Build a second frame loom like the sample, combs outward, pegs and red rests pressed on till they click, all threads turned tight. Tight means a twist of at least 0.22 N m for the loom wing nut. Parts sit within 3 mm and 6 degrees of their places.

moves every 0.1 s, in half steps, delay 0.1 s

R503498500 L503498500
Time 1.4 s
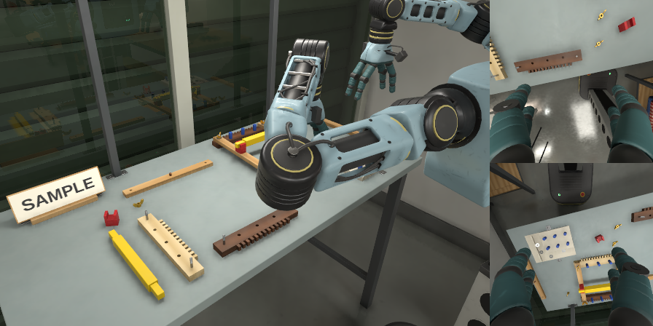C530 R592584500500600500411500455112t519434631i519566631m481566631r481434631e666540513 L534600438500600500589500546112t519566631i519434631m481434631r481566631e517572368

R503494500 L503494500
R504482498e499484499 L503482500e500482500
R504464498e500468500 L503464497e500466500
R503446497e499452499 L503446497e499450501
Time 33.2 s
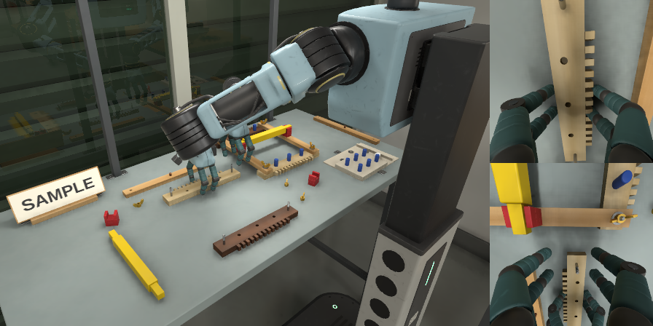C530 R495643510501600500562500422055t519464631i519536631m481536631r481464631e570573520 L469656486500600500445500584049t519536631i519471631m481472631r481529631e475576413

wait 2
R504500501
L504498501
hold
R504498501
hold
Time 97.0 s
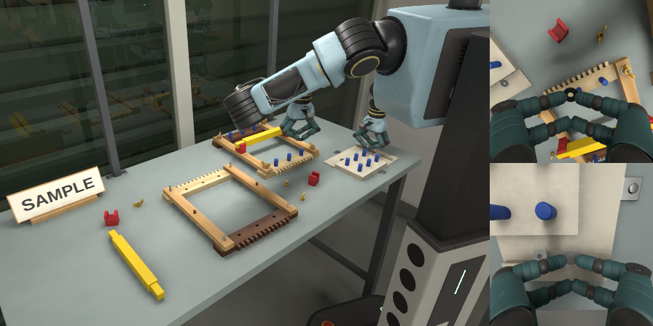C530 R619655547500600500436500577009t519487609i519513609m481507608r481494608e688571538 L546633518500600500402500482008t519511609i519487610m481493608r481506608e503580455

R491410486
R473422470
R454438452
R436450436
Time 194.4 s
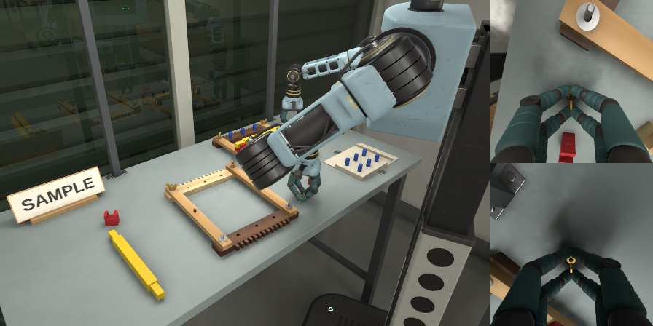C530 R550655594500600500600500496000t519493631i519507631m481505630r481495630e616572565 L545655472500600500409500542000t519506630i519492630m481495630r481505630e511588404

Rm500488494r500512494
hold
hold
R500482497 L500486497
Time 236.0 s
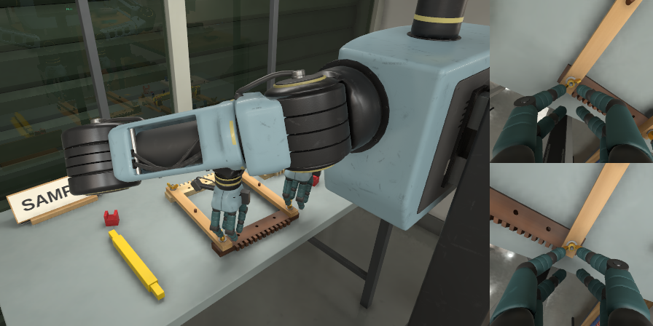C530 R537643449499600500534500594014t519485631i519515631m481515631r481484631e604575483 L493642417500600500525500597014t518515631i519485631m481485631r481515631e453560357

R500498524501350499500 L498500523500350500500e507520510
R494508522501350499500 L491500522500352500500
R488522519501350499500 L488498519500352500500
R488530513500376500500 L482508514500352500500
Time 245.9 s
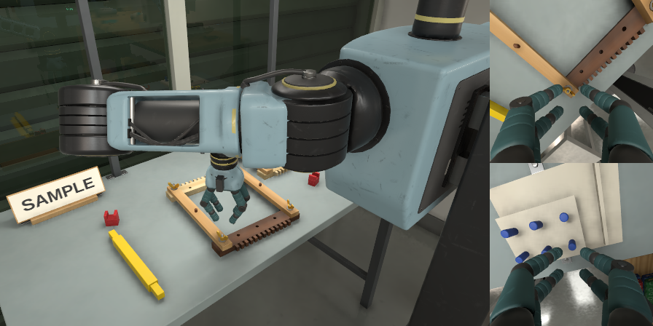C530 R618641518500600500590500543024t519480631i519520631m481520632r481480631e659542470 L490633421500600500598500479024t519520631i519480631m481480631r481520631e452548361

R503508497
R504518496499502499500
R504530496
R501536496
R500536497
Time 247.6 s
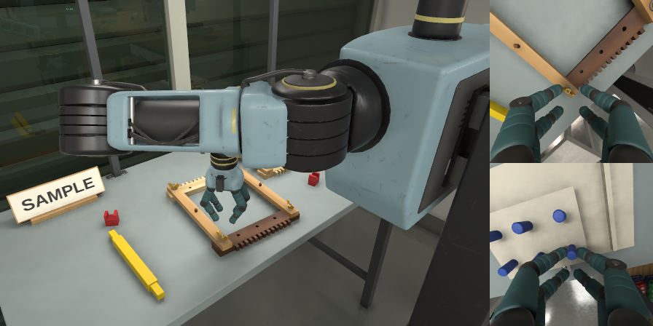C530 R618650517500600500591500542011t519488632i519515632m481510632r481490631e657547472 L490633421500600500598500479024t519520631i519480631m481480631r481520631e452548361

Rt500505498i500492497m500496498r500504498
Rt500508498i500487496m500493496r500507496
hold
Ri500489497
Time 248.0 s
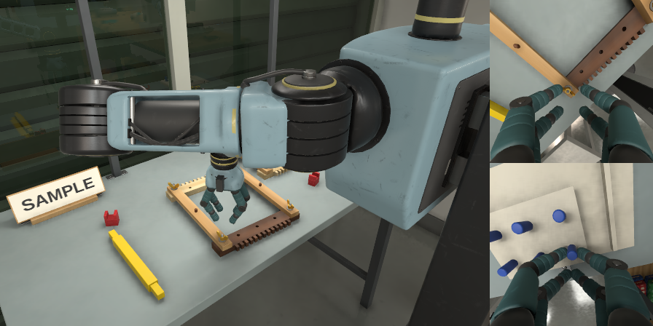C530 R619650517500600500591500542009t519488631i519514631m481506631r481494631e657547472 L490633421500600500598500479024t519520631i519480631m481480631r481520631e452548361

hold
hold
R500482497
R500462497
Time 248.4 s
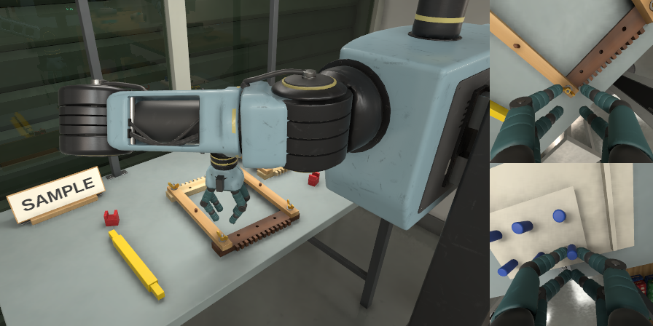C530 R619650517500600500591500542009t519489631i519514632m481506630r481494630e657547472 L490633421500600500598500479024t519520631i519480631m481480631r481520631e452548361

R498432496
R494414492
R472420474500502500500
R447442454500504500500
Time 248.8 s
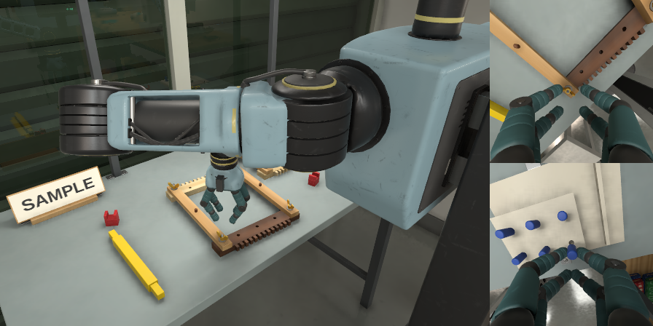C530 R618641517500600500591500542009t519489631i519514632m481506630r481494630e659542470 L490633421500600500598500479024t519520631i519480631m481480631r481520631e452548361

R413468429500508500500
R388488409499512501500
R372496397499516501500
R366498391499520501500
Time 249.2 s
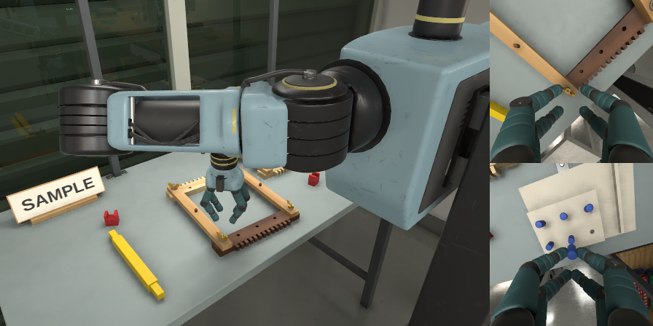C530 R606634507500600500592500539009t519489631i519514632m481506630r481494630e660540469 L490633421500600500598500479024t519520631i519480631m481480631r481520631e452548361

R363498389499524501500
R363498389499526501500
R363498389501530501500e423596543
R365498390501534501500
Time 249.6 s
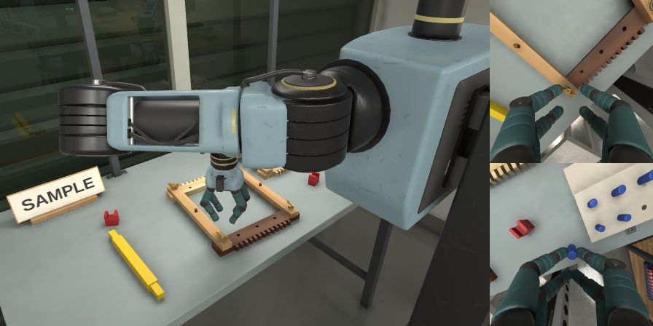C530 R580634486500600500597500525009t519489631i519514632m481506630r481494630e650556476 L490633421500600500598500479024t519520631i519480631m481480631r481520631e452548361

R363498389501534501500
R365498387499532501500
R365498387499530501500
R363498389499526501500
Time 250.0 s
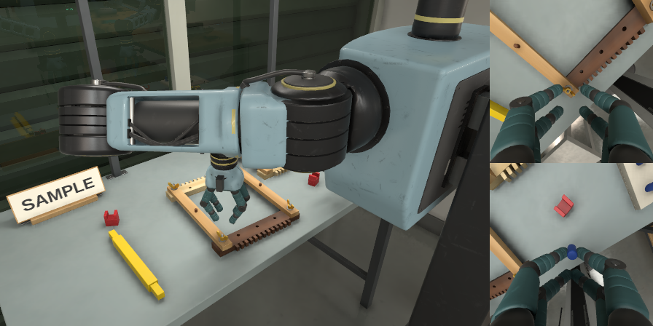C530 R560634470500600501600500508009t519489631i519514632m481506630r481494630e635569481 L490633421500600500598500479024t519520631i519480631m481480631r481520631e452548361

R365498387499522501500
R366498388499518501500
R379502398500514503500
R396512413500512503500
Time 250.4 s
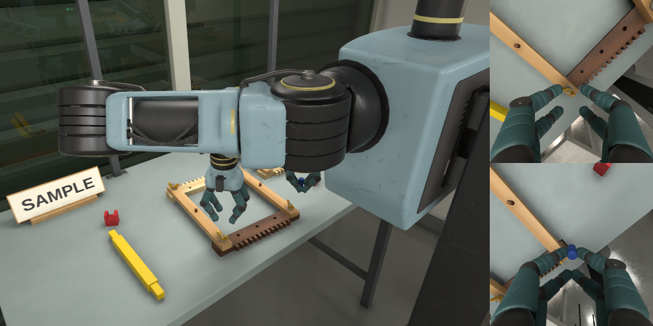C530 R537634451501600500600499494009t519489631i519514632m481506630r481494630e608584478 L490633421500600500598500479024t519520631i519480631m481480631r481520631e452548361

R428536437
R457556461
R482560484
R497552494
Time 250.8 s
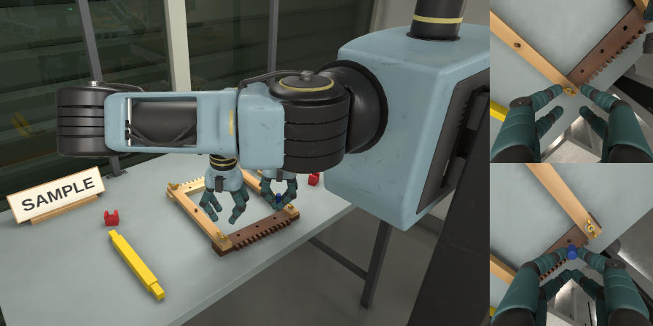C530 R522640439500600500599500488009t519489631i519514632m481506630r481494630e591590470 L490633421501600500598499479024t519520631i519480631m481480631r481520631e452548361

R503532500
R503516500
hold
hold
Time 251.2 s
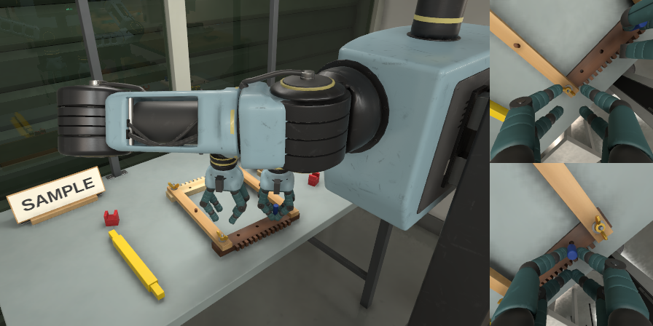C530 R521646438500600500599500488009t519489631i519514632m481506630r481494630e592590469 L490633421501600500598500479024t519520631i519480631m481480631r481520631e452548361

hold
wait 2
R504500501
hold
hold
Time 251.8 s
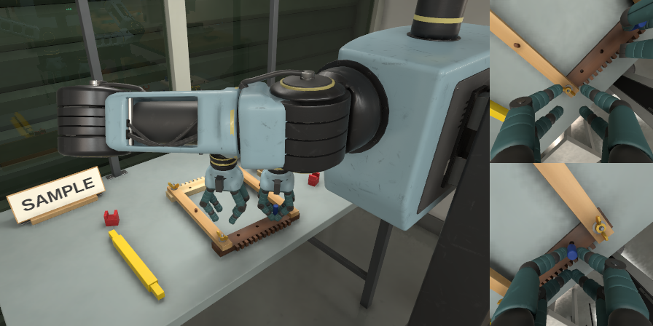C530 R522646439499600500599501489009t519489631i519514632m481506630r481494630e592590469 L490633421501600500598499479024t519520631i519480631m481480631r481520631e452548361

hold
R503502500501502496500
R501504501504502493500
R501508501504502493500
R500510500
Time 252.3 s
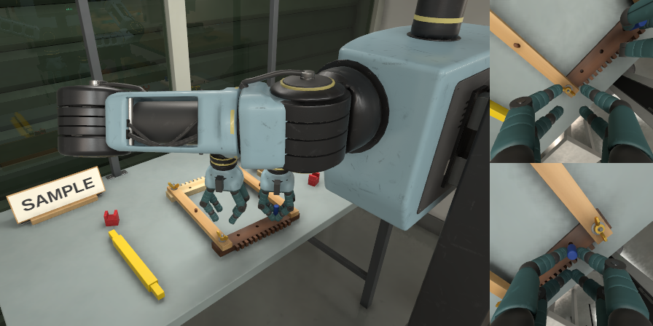C530 R522646439501600501599499488009t519489631i519514632m481506630r481494630e591590469 L490633421501600500598500479024t519520631i519480631m481480631r481520631e452548361

R500510500
R501510499
R503508500
R503504500
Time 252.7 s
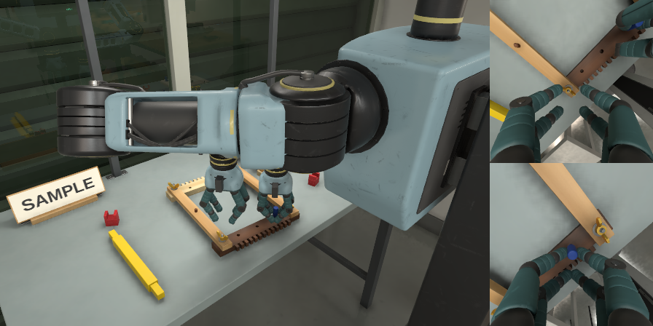C530 R522648439503600502599497487009t519489631i519514632m481506630r481494630e590591468 L490633421501600500598499479024t519520631i519480631m481480631r481520631e452548361

hold
hold
R503504500t500511495i500481491m500487493r500513493
R503510500t500518491i500472484m500477486r500522487
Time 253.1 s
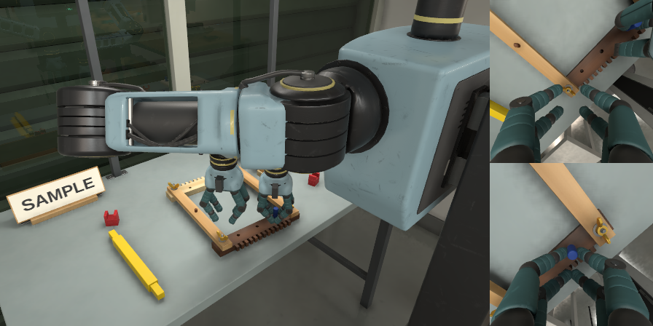C530 R522648439503600502599497487009t519489631i519514632m481506630r481494630e590591468 L490633421501600500598499479024t519520631i519480631m481480631r481520631e452548361

R501514499t500521489i500467480m500473482r500527483
R501518499r500526483
R503518500497498500500
R503518500
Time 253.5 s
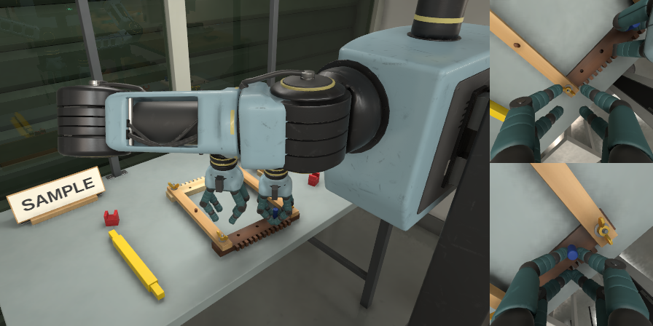C530 R521650439503600502599497487007t519490631i519513631m481505630r481495629e590591468 L490633421501600500598500479024t519520631i519480631m481480631r481520631e452548361

hold
hold
R503508500
R503504500
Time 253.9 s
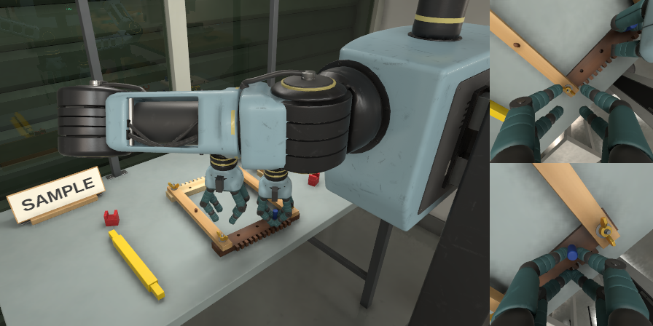C530 R521651439503600502599497488007t519490631i519513631m481505630r481495629e590591468 L490633421501600500598500479024t519520631i519480631m481480631r481520631e452548361

R503500500
R503498500
R503498500
R503498500
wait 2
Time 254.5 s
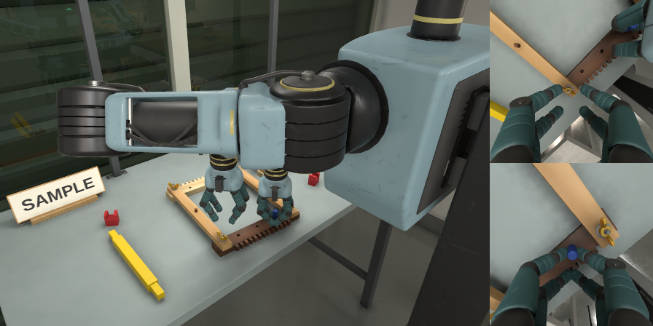C530 R521650439503600501599497488007t519490631i519513631m481505630r481495629e590591468 L490633421501600500598499479024t519520631i519480631m481480631r481520631e452548361

R503500500
R503502500501502501500t500516493i500475487m500479488r500520488
Rt500505498i500491497m500493497r500507497
Rt500499500i500501500m500501500r500499500
Rt500497500i500503500m500503500r500497500
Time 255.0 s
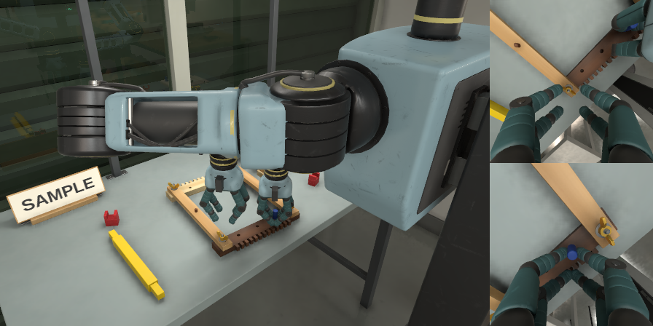C530 R521651439503600501599497488009t519488631i519514632m481506630r481494630e590591468 L490633421501600500598500479024t519520631i519480631m481480631r481520631e452548361

Rt500496500i500505500m500505500r500495500
Rt500492499i500508499m500510500r500490500
Rt500493500i500505500m500510501r500490501
Rt500496500i500502500m500508501r500492501
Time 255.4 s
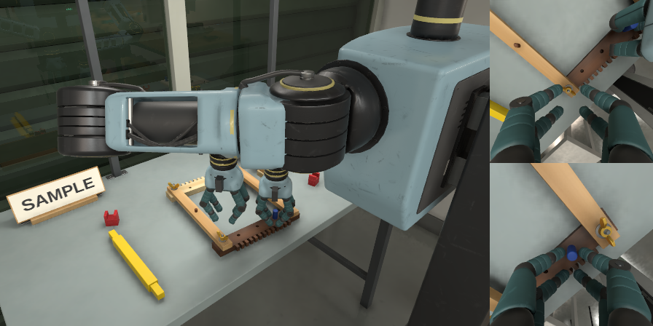C530 R522651439503600501599497487021t519482631i519520631m481513630r481487630e590591468 L490633421501600500598499479024t519520631i519480631m481480631r481520631e452548361

R501496499i500499500r500495501
R501484499m500503500
R503468500r500498500
R507446504500496500500
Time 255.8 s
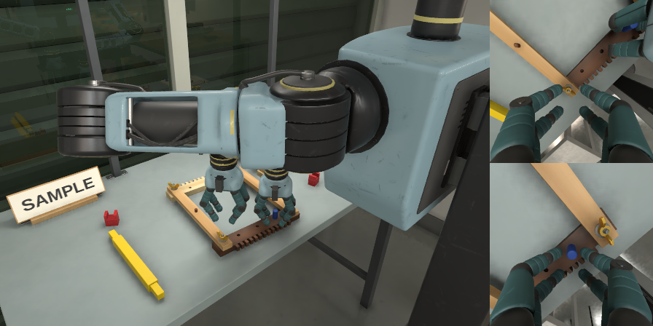C530 R522649439503600501599498487024t519480631i519520631m481519631r481481631e590591468 L490633421501600500598499479024t519520631i519480631m481480631r481520631e452548361

R513430512500490500500m500501500
R533434533499478501500
R553452554499462501500
R580470581497442500500
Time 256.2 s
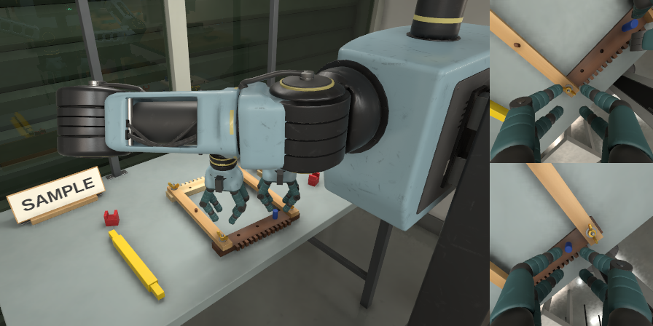C530 R524639442502600501600498495024t519480631i519520631m481520631r481480631e592588472 L490633421501600500598499479024t519520631i519480631m481480631r481520631e452548361

R596478602499426499500
R607482611499416499500
R610482614500412500500
R604484609499418501500
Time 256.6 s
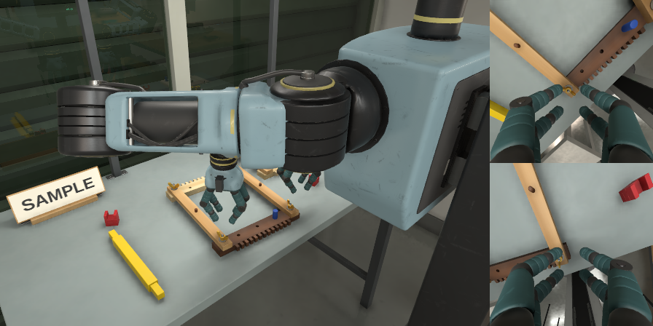C530 R540635459501600501593499537024t519480631i519520631m481520631r481480631e609579481 L490633421501600500598499479024t519520631i519480631m481480631r481520631e452548361

R593484596499428501500
R573488575500446500500
R550492552500464500500
R527496527500480500500
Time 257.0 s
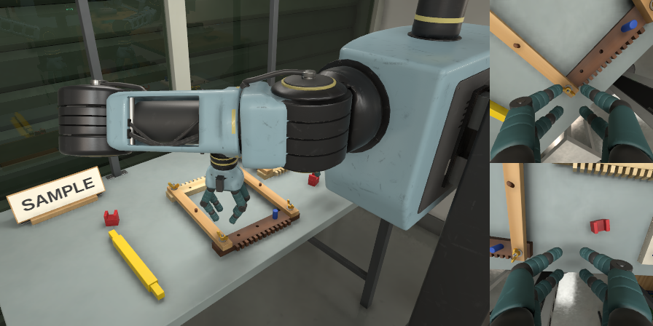C530 R555633475500600500571500570024t519480631i519520631m481520631r481480631e629567484 L490633421501600500598500479024t519520631i519480631m481480631r481520631e452548361

hold
hold
hold
hold
hold
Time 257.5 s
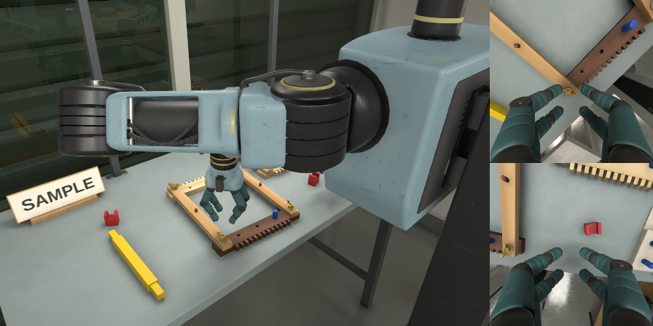C530 R557633478500600500567500574024t519480631i519520631m481520631r481480631e633565484 L490633421501600500598500479024t519520631i519480631m481480631r481520631e452548361

hold
R500498497
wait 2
B502497497
R500500497 B507490489
B514479476
B520468464
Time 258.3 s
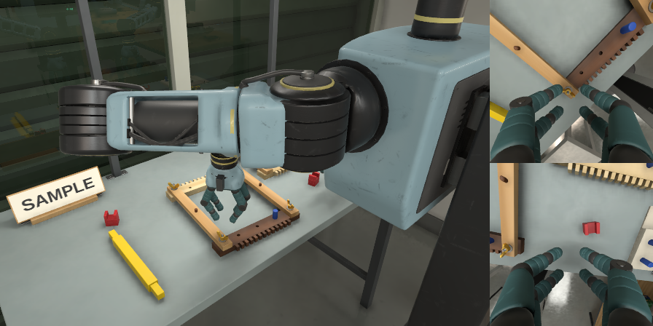C530 R558632479500600500568500574024t519480631i519520631m481520631r481480631e634565485 L491633423501600501598499478024t519520631i519480631m481480631r481520631e452548365

L506500511499500501500 B526458453
B531451446
L504498501 B534446440
B534444438
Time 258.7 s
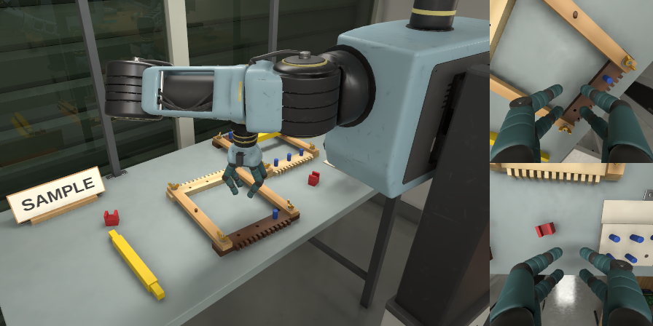C530 R578633499500600500576500564024t519480631i519520631m481520631r481480631e654565494 L504633452501600500594500466024t519520631i519480631m481480631r481520631e458548399

B533445438
B532448441
B529453447
B524461456
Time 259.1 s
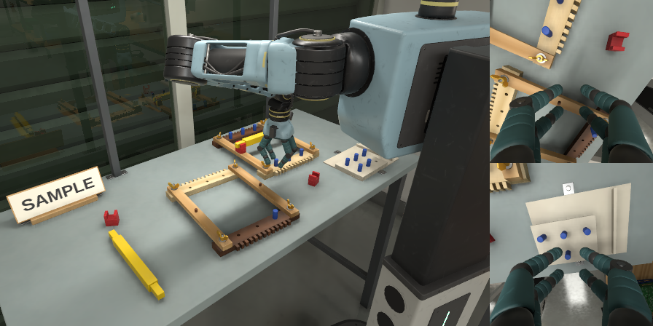C530 R610633522499600500587500550024t519480631i519520631m481520631r481480631e684565504 L529633489500600500587500450024t519520631i519480631m481480631r481520631e474548444

B518471467
B512482479
hold
hold
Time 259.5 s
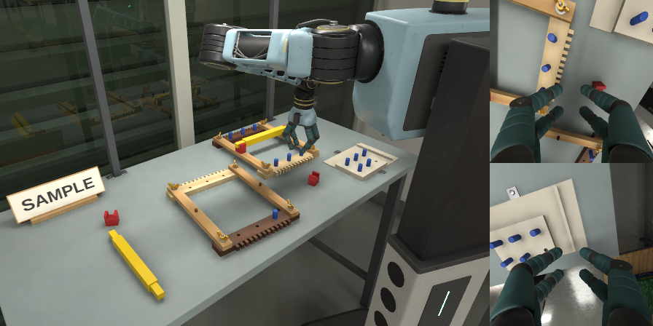C530 R631633532499600500591501541024t519480631i519520631m481520631r481480631e701565506 L547633508500600500581500441024t519520631i519480631m481480631r481520631e486548468

hold
hold
hold
hold
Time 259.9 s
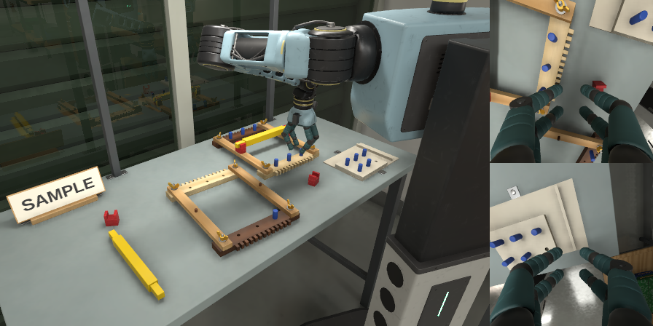C530 R630632531500600500591500541024t519480631i519520631m481520631r481480631e702565506 L546633507501600500581500441024t519520631i519480631m481480631r481520631e487548469

hold
hold
hold
hold
